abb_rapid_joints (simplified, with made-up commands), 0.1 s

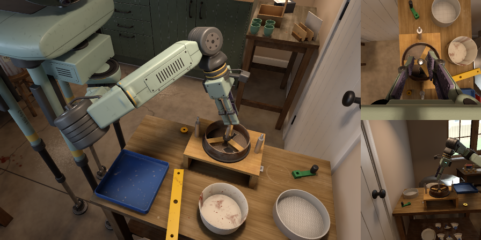R joints 67 113 -61 113 -78 92 56, 698 -26 1026, 42 -3 -91, -6 -100 0, 32. Torso joints 561. Base. Camera 730 -580 1541, -24 66 -71, 94 33 -1
MoveAbsJ [67.2,112.9,-60.8,112.7,-77.9,92.1,56.2], v10, fine, tool0;
g_MoveTo 31.8;
Set_torso [560.7];
Set_base [0.0,0.0,0.0];

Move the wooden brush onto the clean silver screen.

MoveAbsJ [67.6,111.6,-62.1,114.7,-79.2,90.7,56.6], v80, fine, tool0;
Set_base [-0.2,0.1,0.0];
